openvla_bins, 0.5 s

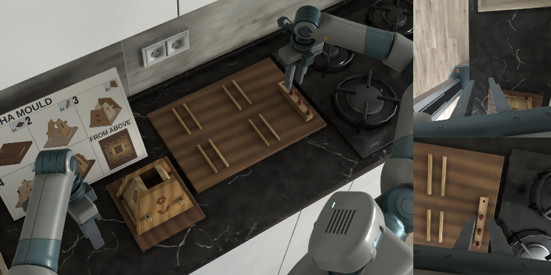R 270 -174 1710, -1 54 84, 86 -43 29, 31. L -268 236 1300, 14 68 71, -64 -49 59, 33. Base. Camera 1430, 1 -54 -84

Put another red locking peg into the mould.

127 144 154 126 128 126 52 128 128 128 128 128 128 65 128 128 128
